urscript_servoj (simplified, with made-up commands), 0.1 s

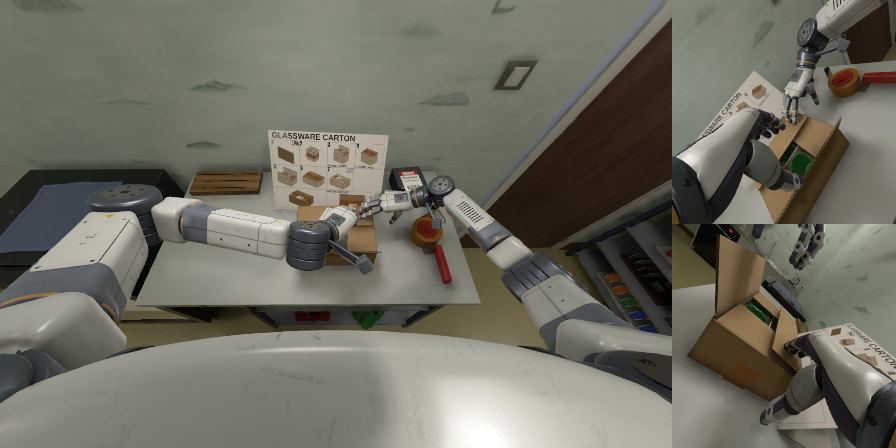R joints 36 32 -45 64 108 -65 -94, 557 -144 101, 9 37 -92, -1 93 37, 96, tips 16 -13 123, 23 105 124, 4 107 126, -13 107 122, -29 105 102. L joints 65 28 -97 128 15 -80 78, 413 -24 227, 16 -5 -99, -87 47 -17, 80, tips 15 -2 125, 21 -96 126, 4 -97 125, -12 -96 122, -28 -96 106. Torso joints 888. Base. Head 0 57. Camera 119 0 746, 54 0 -84, 0 -100 0
right: servoj([0.6291, 0.5667, -0.7811, 1.1256, 1.8877, -1.1336, -1.6390])
right: rq_move(0)
right: set_thumb([0.016, -0.013, 0.123])
right: set_index([0.023, 0.105, 0.124])
right: set_middle([0.004, 0.107, 0.126])
right: set_ring([-0.013, 0.107, 0.122])
right: set_little([-0.029, 0.105, 0.102])
left: servoj([1.1315, 0.4807, -1.6967, 2.2411, 0.2624, -1.3886, 1.3694])
left: rq_move(44)
left: set_thumb([0.015, -0.002, 0.125])
left: set_index([0.021, -0.096, 0.126])
left: set_middle([0.004, -0.097, 0.125])
left: set_ring([-0.012, -0.096, 0.122])
left: set_little([-0.028, -0.096, 0.106])
set_torso([0.888])
set_base([0.000, 0.000, 0.0000])
set_head([-0.0001, 1.0005])

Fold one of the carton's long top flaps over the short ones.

right: servoj([0.6477, 0.5396, -0.7948, 1.0642, 1.8932, -1.1643, -1.6244])
right: set_index([0.022, 0.104, 0.125])
right: set_ring([-0.013, 0.107, 0.121])
right: set_little([-0.028, 0.105, 0.102])
left: servoj([1.0517, 0.3588, -1.7091, 2.2315, 0.1250, -1.6580, 1.5540])
left: rq_move(59)
left: set_thumb([0.015, -0.005, 0.124])
left: set_index([0.021, -0.092, 0.125])
left: set_middle([0.004, -0.093, 0.125])
left: set_ring([-0.012, -0.091, 0.122])
left: set_little([-0.028, -0.093, 0.108])
set_base([0.000, 0.000, -0.0001])
set_head([0.0009, 1.0001])
